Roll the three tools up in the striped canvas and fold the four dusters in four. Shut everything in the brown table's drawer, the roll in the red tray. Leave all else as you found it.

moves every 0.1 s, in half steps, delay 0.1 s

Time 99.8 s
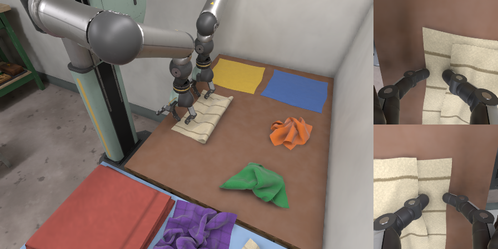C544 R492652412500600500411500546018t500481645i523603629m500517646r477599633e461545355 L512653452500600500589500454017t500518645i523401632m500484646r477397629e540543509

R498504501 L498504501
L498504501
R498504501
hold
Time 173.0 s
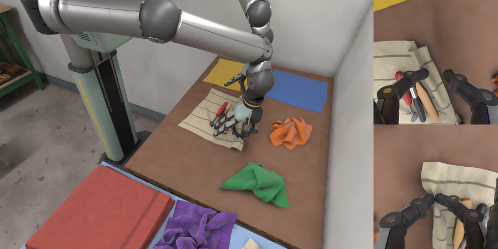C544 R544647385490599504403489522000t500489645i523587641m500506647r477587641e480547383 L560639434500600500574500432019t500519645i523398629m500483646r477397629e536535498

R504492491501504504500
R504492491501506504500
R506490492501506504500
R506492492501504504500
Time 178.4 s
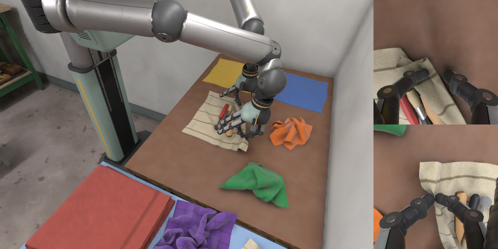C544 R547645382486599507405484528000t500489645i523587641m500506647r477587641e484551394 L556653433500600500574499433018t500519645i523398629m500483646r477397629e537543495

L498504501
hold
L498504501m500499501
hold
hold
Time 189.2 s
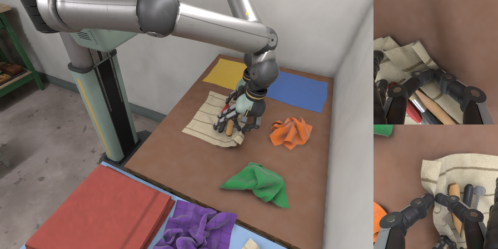C544 R544640385490599506408489538000t500489645i523587641m500506647r477587641e479543382 L555653425500600500557501418000t500504645i523422645m500493647r477421645e534543487

L498500501t500488495i500501501m500520491
Lt500488494m500520490
Lm500521490
hold
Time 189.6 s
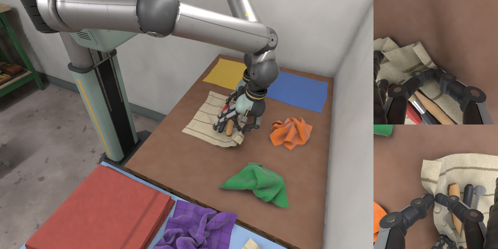C544 R544640385490599506408489538000t500489645i523587641m500506647r477587641e479543382 L555653425500600500557501418000t500505645i523423645m500493647r477422645e534544487

hold
L498500501i500499500
L502500499
L508500498
L513502495t500487494i500500499m500522489
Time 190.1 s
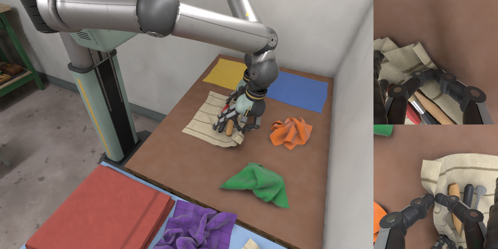C544 R544640385490599506408489538000t500489645i523587641m500506647r477587641e479543382 L555654425500600500557501418000t500505645i523422645m500493647r477422645e534544487

L514502492t500486493i500499499m500523488
L514500492t500485492i500500499m500525486
L515502494t500484491m500527485
L517502494
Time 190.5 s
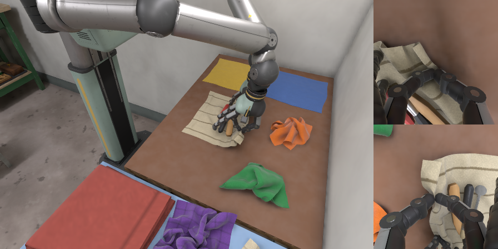C544 R544640385490599506408489538000t500489645i523587641m500506647r477587641e479543382 L559654423500600500557501418000t500505645i523422645m500493647r477422645e533545484

L517500494
L515502494
R496498501 L515502494
L514502492
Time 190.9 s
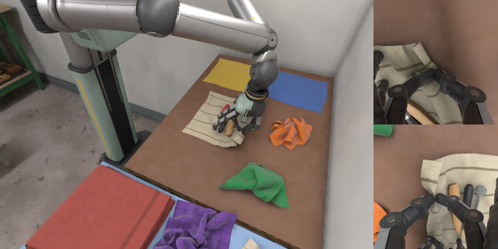C544 R544640385490599506408489538000t500489645i523587641m500506647r477587641e479543382 L563654421499600500557501418000t500504645i523422645m500493647r477422645e531546481

L513502495499502498500
L512500497
L508500498
hold
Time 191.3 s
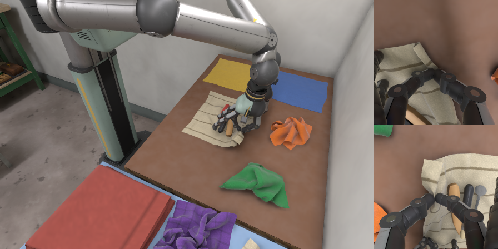C544 R544640385490599506408489538000t500489645i523587641m500506647r477587641e479543382 L566654420500600500556500417000t500504645i523422645m500493647r477422645e530548478

hold
hold
L496496501t500486493i500498500m500524487r500498499
L496490501t500496497i500489495m500512493r500490495
L495488503498498501500t500509500i500485492m500496498r500484491e503508505
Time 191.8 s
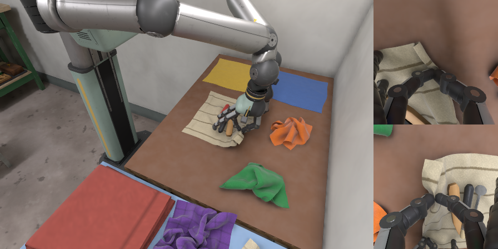C544 R544640385490599506408489538000t500489645i523587641m500506647r477587641e479543382 L566653420500600500556500417000t500504645i523421644m500493647r477422645e529548478

L493486504t500514500i500483489m500490499r500481488e504506507
L489490507i500487491m500490500r500484489e503502505
L488494509i500489491m500492501r500489492
L488498509i500493494r500494495
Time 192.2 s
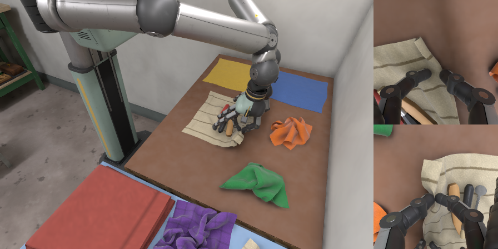C544 R544640385490599506408489538000t500489645i523587641m500506647r477587641e479543382 L565651420500600499557500418013t500516645i523403634m500485646r477402632e531547480

L487500507
L489502507
L491504506t500501500
L493504504
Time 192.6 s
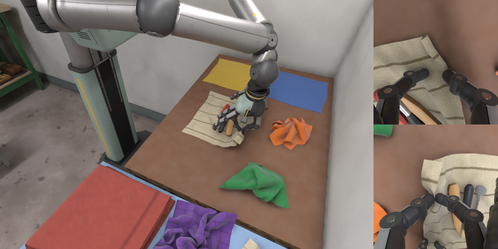C544 R544640385490599506408489538000t500489645i523587641m500506647r477587641e479543382 L563652422500600499557500418018t500519645i523398629m500483647r477398629e532547483

hold
hold
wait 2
L499502502
L499504502
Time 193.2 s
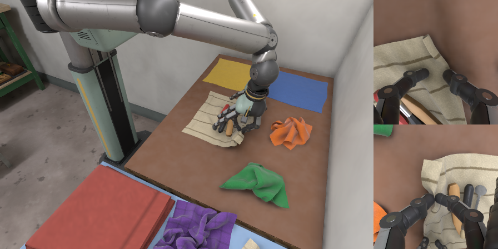C544 R544640385490599506408489538000t500489645i523587641m500506647r477587641e479543382 L563652422500600499557500418019t500519645i523398629m500483647r477398629e532547483

L497504503
L496504501
L496504501
L498504501
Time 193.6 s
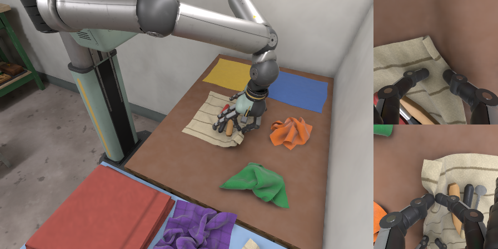C544 R544640385490599506408489538000t500489645i523587641m500506647r477587641e479543382 L563654422500600499557500418018t500519645i523398629m500483647r477398629e532548483

L499504502
L497504503
hold
hold
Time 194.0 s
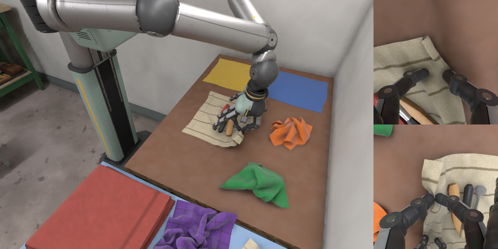C544 R544639385490599506408489538000t500489645i523587641m500506647r477587641e479543382 L563654422500600499557499418018t500519645i523398629m500483646r477398629e532548483

Lt500497500m500503500
Lt500496500m500505500
hold
Lt500496500m500504500
Lt500496500m500504500
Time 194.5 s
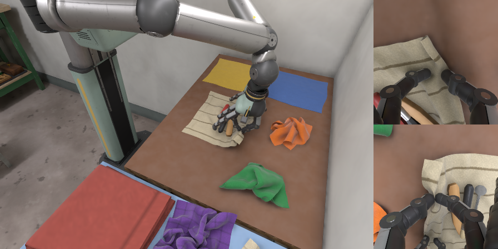C544 R544640385490599506408489538000t500489645i523587641m500506647r477587641e479543382 L563654422500600499557499418012t500516644i523398629m500487646r477398629e532548483

Lm500504500
Lt500496500m500504500
Lm500504500
Lt500496500m500504500
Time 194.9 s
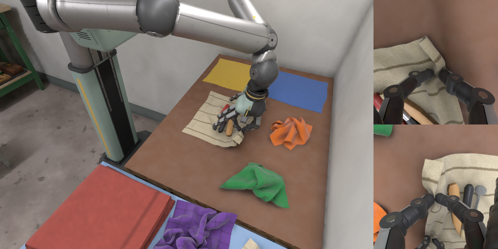C544 R544640385490599506408489538000t500489645i523587641m500506647r477587641e479543382 L563654422500600499557499418004t500512644i523398629m500491646r477398629e532548483

Lm500504500
Lt500496500m500505500
Lt500501500m500505500
Lt500501500m500501499
Lt500493497i500502502m500510495r500502502
L499504502t500487494i500504504m500518490r500504504
Lt500483492i500506505m500524486r500506505
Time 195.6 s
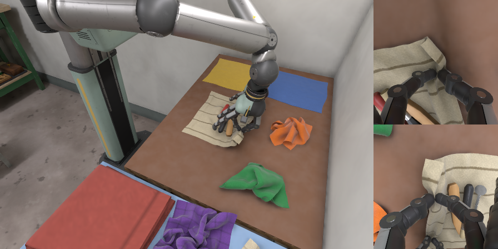C544 R544640385490599506408489538000t500489645i523587641m500506647r477587641e479543382 L563654422500600499557499418000t500512645i523398629m500494647r477398629e532548483

Li500506505r500506505
Li500506505m500524487r500506505
Li500506505r500506505
Li500507505r500507505
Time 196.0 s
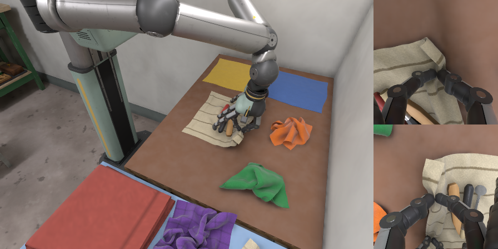C544 R544640385490599506408489538000t500489645i523587641m500506647r477587641e479543382 L563654422500600499557499418000t500511644i523404635m500494646r477404635e532548483

Li500506504
L497504503
Li500504502r500504502
Li500505503r500505503
Lr500505503
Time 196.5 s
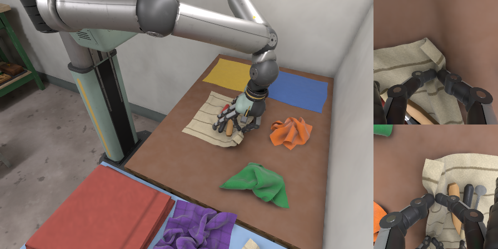C544 R544640385490599506408489538000t500489645i523587641m500506647r477587641e479543382 L563654422500600499557499418000t500511644i523412640m500494646r477412640e532548483

Li500505502r500505503
Li500503501
Li500502501r500502501
Li500504502
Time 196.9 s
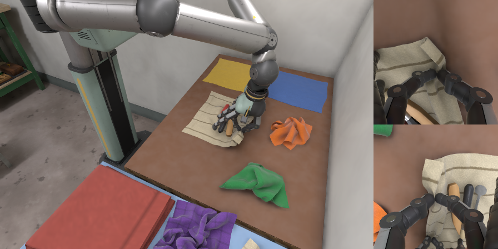C544 R544640385490599506408489538000t500489645i523587641m500506647r477587641e479543382 L563654422500600499557499418000t500511644i523418643m500494646r477418644e532548483

hold
Li500503501r500501500
Li500502501
Li500501500r500501500
Lr500502501
Lr500503501
hold
R496498501 L497500505502498499500
R494498502498500499500 L497494505502496499500
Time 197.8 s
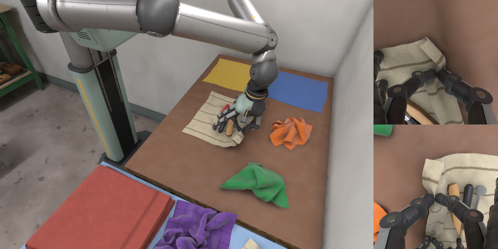C544 R544640385490599506408489538000t500489645i523587641m500506647r477587641e479543382 L563654422500600499557499418000t500511644i523423645m500494646r477422645e532548483

L496484507502494501500
R492496502499500498500 L496474507501492502500
R490494503499500496500 L496472507500490500500
R490496503 L494474508502490499500
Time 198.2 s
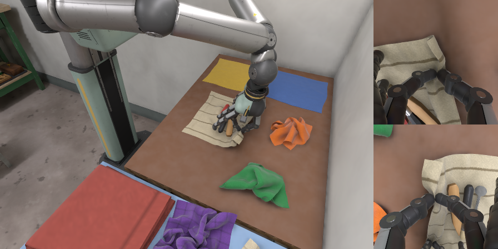C544 R544639385491599505408490538000t500489645i523587641m500506647r477587641e479542381 L562651423499600500560500420000t500511644i523423645m500494646r477423645e533546484

R493498504499500498500 L491478506502490499500
R495498503499500498500 L493480506500490500500
R492496502499500496500 L492480508500490500500
R492496502497502497500 L490480509500490500500
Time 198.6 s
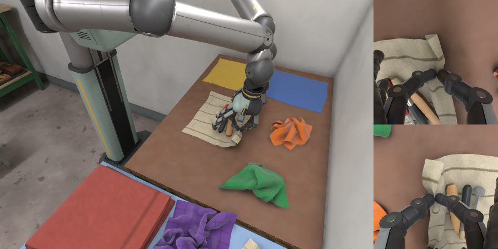C544 R543639386493600504408492538000t500489645i523587641m500506647r477587641e477541378 L561647424500600501566501425000t500511644i523423645m500494646r477423645e533544486

R492496502 L490482509500490500500
R493498504499500498500 L490484509500490500500
R495498503499500498500 L489488507500490500500
R494498502499500498500 L489488507500490500500
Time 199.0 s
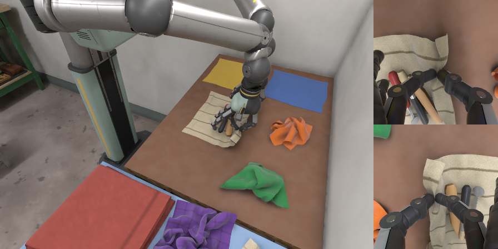C544 R542639386495600503408494539000t500489645i523587641m500506647r477587641e476540375 L560643426500600501572501431000t500511644i523423645m500494646r477423645e535541489

R492498502499502496500 L487488507500490500500
R492496502 L489488507500490500500
R492496502498500499500 L489490507500490500500
R494496502498500499500 L489490507500490500500
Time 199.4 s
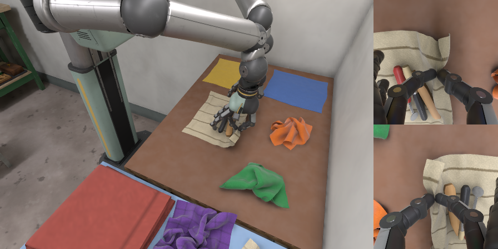C544 R541638386497600502408496540000t500489645i523587641m500506647r477587641e474539373 L558641427500600501577501436000t500511644i523423645m500494646r477423645e535540492

R495498503499500496500 L489492507500490500500
L489492507500490500500
R494498502 L491492504500492500500
R494496502499502498500 L493494504500494500500
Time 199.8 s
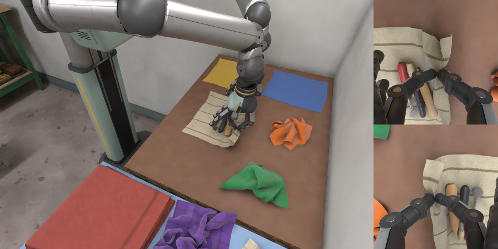C544 R540638387499600501408499539000t500489645i523587641m500506647r477587641e473539371 L556639428500600501582501443000t500511645i523423645m500494646r477423645e536540494

hold
hold
hold
hold
hold
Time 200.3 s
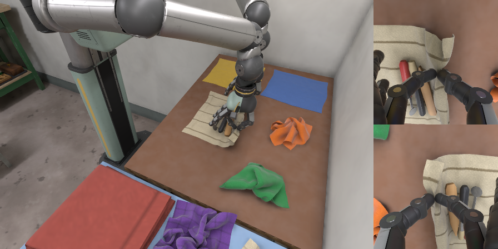C544 R540638387500600501408499540000t500489645i523587641m500506647r477587641e472538370 L555639428500600501583501445000t500511644i523423645m500494646r477423645e536540494

hold
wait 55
R500500500 L500500500
R504502499498498501500 L503500497
R506504498 L509502496500502500500
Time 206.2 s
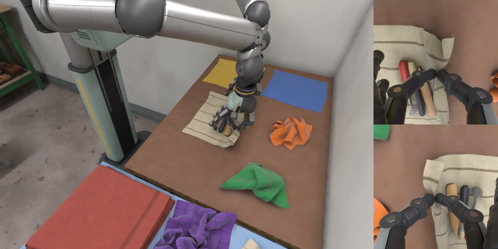C544 R540638386500600501408499540000t500489645i523587641m500506647r477587641e473538370 L556639428500600501583501445000t500511644i523423645m500494646r477423645e536540494

R510504497 L511504495500504500500
R510506497500498500500 L511506493
R510508497 L511506493498502499500
R510508497 L509508494
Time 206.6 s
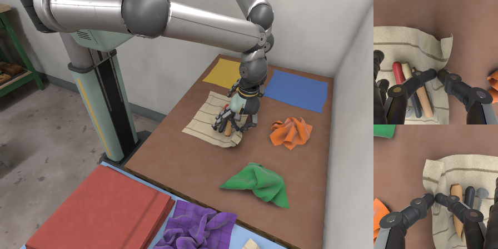C544 R543640386499600500408499539000t500489645i523587641m500506647r477587641e474540373 L558640426499600501582501443000t500511644i523423645m500494646r477423645e535541492

R510508497 L507510496500502500500
R510508497 L507510496
R510510497 L505510495
R508512500 L498510499
